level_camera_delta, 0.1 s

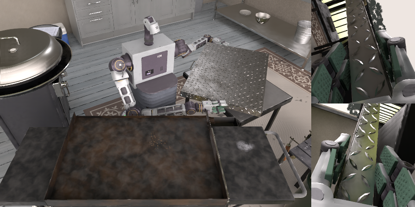R 478 1143 1199, 100 -2 6, 2 100 -2, 50. L 680 1148 2037, 66 -3 -75, -2 -100 1, 50. Camera 1928, 0 68 73, 100 0 0

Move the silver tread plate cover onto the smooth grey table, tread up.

R499512501500500498490 L501511498501500498490
